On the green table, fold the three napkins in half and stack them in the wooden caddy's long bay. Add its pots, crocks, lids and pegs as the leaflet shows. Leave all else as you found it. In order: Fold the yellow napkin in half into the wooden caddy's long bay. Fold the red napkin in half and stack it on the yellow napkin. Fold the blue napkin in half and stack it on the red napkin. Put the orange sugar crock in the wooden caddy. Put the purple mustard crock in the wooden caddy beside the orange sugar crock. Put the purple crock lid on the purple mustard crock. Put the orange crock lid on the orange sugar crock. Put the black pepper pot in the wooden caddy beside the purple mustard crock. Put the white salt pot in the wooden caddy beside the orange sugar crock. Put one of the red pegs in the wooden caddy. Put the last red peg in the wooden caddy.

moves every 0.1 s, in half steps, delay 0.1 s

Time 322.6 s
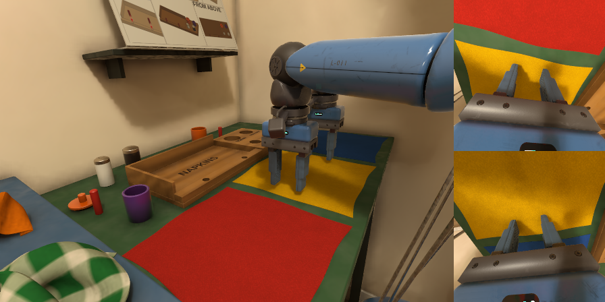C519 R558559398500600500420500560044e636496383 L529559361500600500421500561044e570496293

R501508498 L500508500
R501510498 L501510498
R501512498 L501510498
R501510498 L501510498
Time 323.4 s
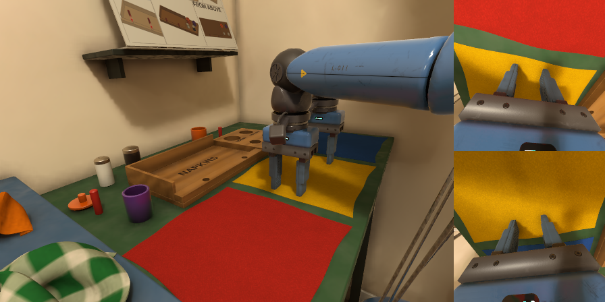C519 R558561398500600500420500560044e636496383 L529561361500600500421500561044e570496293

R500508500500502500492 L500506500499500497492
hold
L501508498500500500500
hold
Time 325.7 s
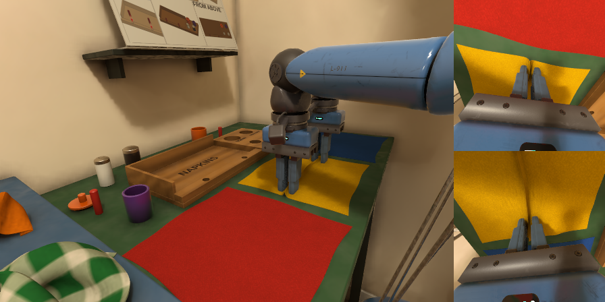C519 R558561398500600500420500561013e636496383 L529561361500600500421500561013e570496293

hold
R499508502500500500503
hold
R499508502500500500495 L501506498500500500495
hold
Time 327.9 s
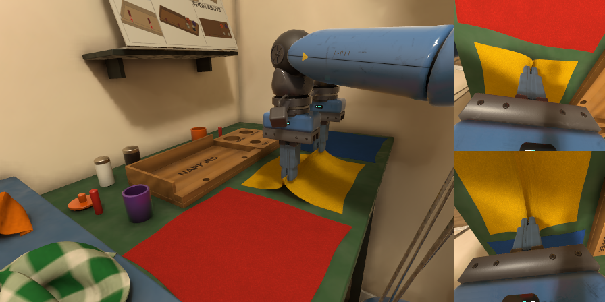C519 R558553398499600500420499561002e637496383 L529553361499600500421499561002e570496292

R501452498504500505500 L500452500503500506500
R500450500506500506500 L499448502505500507500
R496446502507500508500 L497446501507500508500
R490440501509500512500 L490442501509500512500
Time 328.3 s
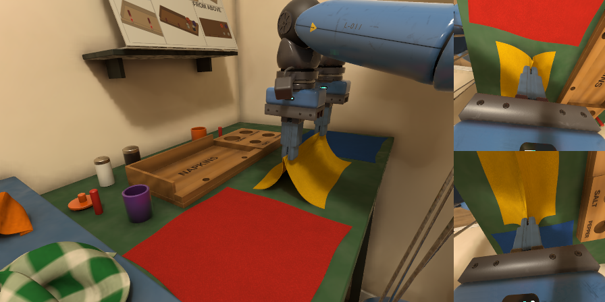C519 R558542398495600504421493560002e638496383 L529541361495600504421493561002e571496290

R485438503512500516500 L484438505512500516500
R479446504513500517500 L477446503513500517500
R472458505513500517500 L473456503513500517500
R459468504513500517500 L459468504512500519500
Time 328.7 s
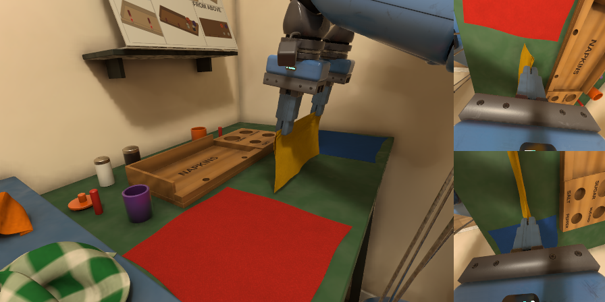C519 R554529399483598513422478559002e640496383 L525529361483598513422479559002e573496288

R444474505513500517500 L444476505511500518500
R428480505512500516500 L428480505512498516500
R418484507510500515500 L418482507512498516500
R416486510510500515500 L414486509510500515500
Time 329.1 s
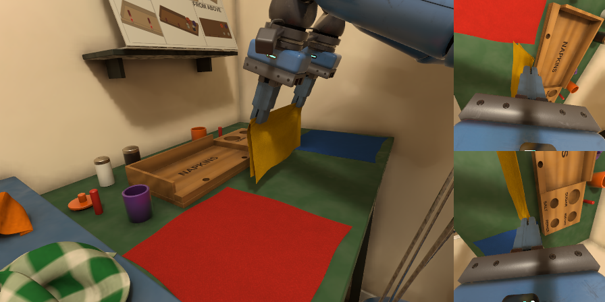C519 R540524400472593522426464557002e634496384 L512523362471593522426464556002e573496288

R417488513510500515500 L417490513510500515500
R424492517511500513500 L424492517510500515500
R430496518509500512500 L430496518509500512500
R434498520508500514500 L434498520509500512500
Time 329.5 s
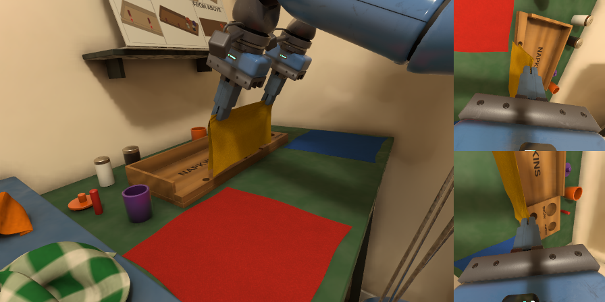C519 R523522403463588529430452553002e621496384 L494522366462588529430452553002e570496295

R436500524509500512500 L434498523509500512500
R436502524507500511500 L436500524507500511500
R436502524507500511500 L436502524507500511500
R437502526507500511500 L437504526507500511500
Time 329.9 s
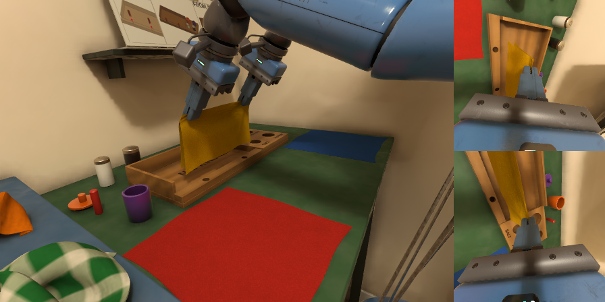C519 R508522408455582534435443550002e612494385 L479522371455583534434444550002e564496300

R440504528507498511500 L439504527507500511500
R445508529507498508500 L443506528507500508500
R450510527505500507500 L450508527507500508500
R459508523505500507500 L459508523505500507500
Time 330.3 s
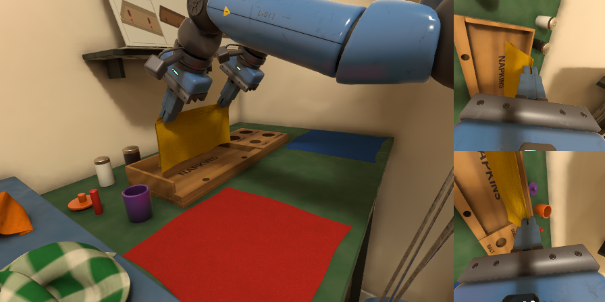C519 R495523415450577538438437547002e604492386 L466523377450577539439437547002e557496306

R469506519504500505500 L470506517504500505500
R479504513502500504500 L480502511
R489502507 L487502507501500503500
R496502502
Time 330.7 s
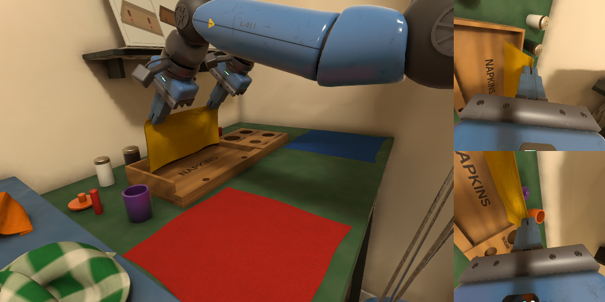C519 R488525419447575540441433545002e599490387 L459524381448575541440434545002e553495309

hold
L502498501
hold
L500500500
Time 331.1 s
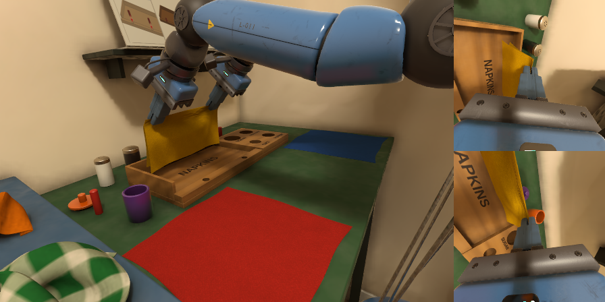C519 R488525419447575540441433545002e598490387 L459525381447575540441433545002e553495309

hold
hold
hold
hold
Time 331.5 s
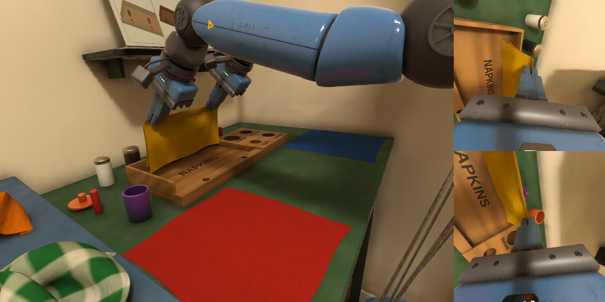C519 R488525419447575540441433545002e598490387 L459525381447575540441433545002e553495309

hold
hold
R498500503 L497500501
R495500504 L495500504
R492502507 L491502508
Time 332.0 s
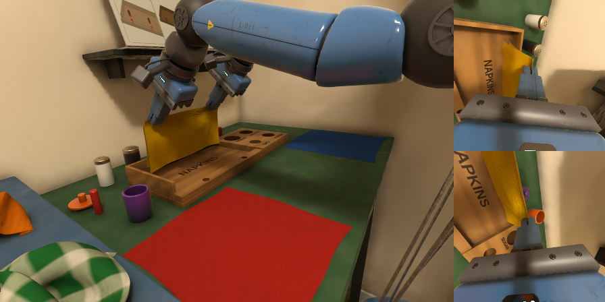C519 R488525419447575540441433545002e598490387 L459525381447575540441433546002e552495309

R487504511 L488504509
R484506512 L485506510
R484508512 L484508512
R488512509 L487512511
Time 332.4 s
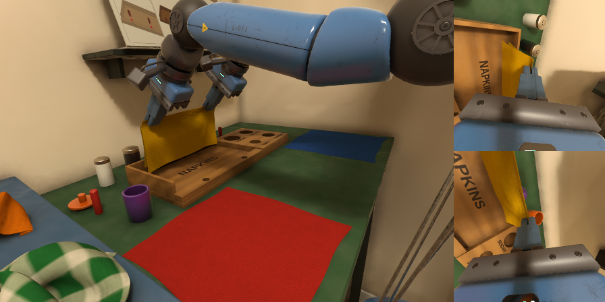C519 R485526421447575540441433545002e595489388 L456526383447575540441433545002e550494311

R492512507 L489512507
R493512505 L493512505
R496514502 L496514502
R503516499 L501514498
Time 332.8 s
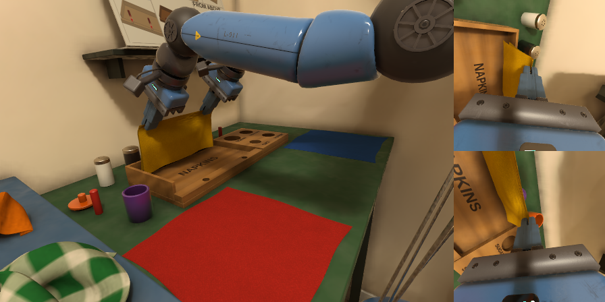C519 R483529423447575540441433545002e593487389 L454529385447575540441433546002e548493313

R506516497 L507516495
R508514493 L511516493
R513514489 L513514489
R517516487 L516514488
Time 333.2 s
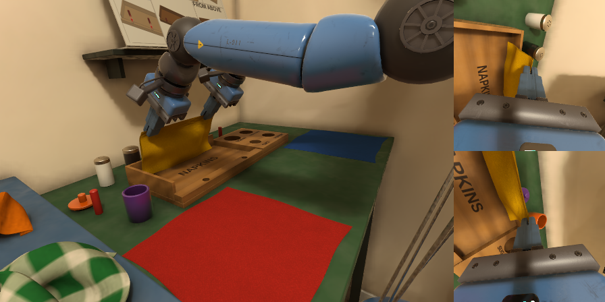C519 R483532422447575540441433545002e594488388 L455532384447575540441433546002e549494312

R519518488 L519518488
R519518488 L520520486
R520518486 L518520485
R520520486 L518520485
